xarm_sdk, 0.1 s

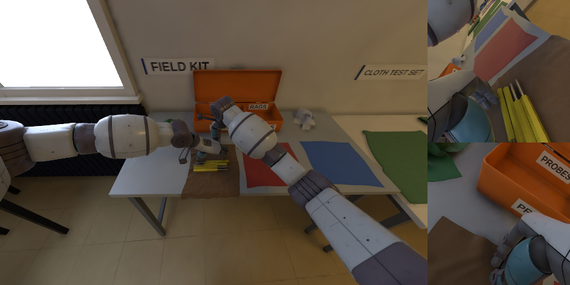R 776 -12 844, -39 1 -92, 92 1 -39, 5, tips 22 45 153, 30 71 155, 6 71 155. L 690 13 843, 27 0 -96, -15 99 -4, 104, tips 21 4 153, 30 -120 155, 6 -120 155. Base. Head 0 45. Camera 195 0 1449, 71 0 -71, 0 -100 0
right.set_servo_cartesian([776.0, -12.0, 843.7, -157.2, -0.9, 90.3])
right.set_gripper_position(37)
right.move_thumb(21.5, 45.2, 153.4)
right.move_index(29.6, 70.7, 154.6)
right.move_middle(6.3, 71.0, 154.6)
left.set_servo_cartesian([690.1, 13.0, 843.1, -177.4, 15.7, -170.7])
left.set_gripper_position(740)
left.move_thumb(21.2, 3.8, 153.3)
left.move_index(29.9, -120.2, 154.6)
left.move_middle(6.2, -120.2, 154.6)
base.move(0.0, 0.0, 0.0)
head.move(0.1, 45.1)

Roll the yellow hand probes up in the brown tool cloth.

right.set_servo_cartesian([775.3, -12.3, 840.9, -157.0, -0.8, 90.4])
right.set_gripper_position(55)
right.move_thumb(21.7, 44.9, 152.8)
right.move_index(29.7, 74.7, 155.7)
right.move_middle(6.3, 70.5, 154.8)
left.set_servo_cartesian([687.1, 13.1, 843.1, -177.9, 15.8, -170.9])
left.set_gripper_position(739)
left.move_thumb(21.3, 3.8, 153.3)
left.move_index(30.1, -120.5, 154.7)
left.move_middle(6.1, -120.0, 154.6)
base.move(-0.1, 0.0, 0.0)
